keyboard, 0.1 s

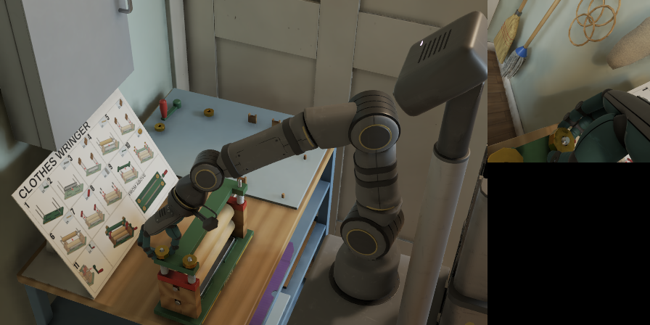R -174 1064 971, 1 100 0, -99 1 -16, 22, tips 12 21 104, 19 56 105, 3 56 105. Base. Camera 1249, -1 65 76, 100 1 0

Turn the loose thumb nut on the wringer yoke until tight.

> e7 x15
